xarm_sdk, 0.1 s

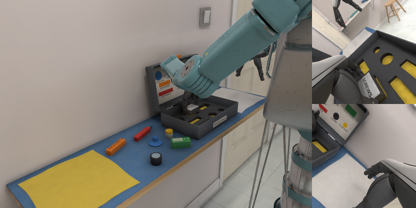R 368 -289 138, 0 0 -100, 100 0 0, 96, tips 15 -12 123, 21 106 124, 4 106 125. L 476 12 53, 0 0 -100, -1 100 0, 36, tips 15 -12 125, 15 -81 126, 6 -45 63. Base. Camera -137 835 488, 65 -65 -38, -72 -70 -3
right.set_servo_cartesian([368.0, -288.8, 137.8, -179.9, 0.0, 90.0])
right.set_gripper_position(850)
right.move_thumb(15.1, -12.1, 123.1)
right.move_index(21.2, 105.7, 124.2)
right.move_middle(4.0, 106.4, 125.3)
left.set_servo_cartesian([476.0, 12.1, 52.7, -179.8, 0.0, -179.3])
left.set_gripper_position(320)
left.move_thumb(15.3, -11.7, 124.6)
left.move_index(14.9, -81.1, 125.6)
left.move_middle(6.1, -44.6, 62.5)
base.move(0.0, 0.0, 0.0)

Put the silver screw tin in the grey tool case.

right.set_servo_cartesian([367.9, -288.7, 137.9, -179.9, 0.0, 90.0])
right.move_thumb(15.0, -12.0, 123.1)
right.move_index(21.2, 105.6, 124.3)
left.set_servo_cartesian([476.0, 12.1, 46.7, -179.8, -0.1, -179.3])
left.set_gripper_position(187)
left.move_thumb(16.2, -28.2, 122.6)
left.move_index(16.7, -65.2, 123.6)
left.move_middle(6.1, -44.1, 62.7)
base.move(-0.1, 0.3, 0.0)
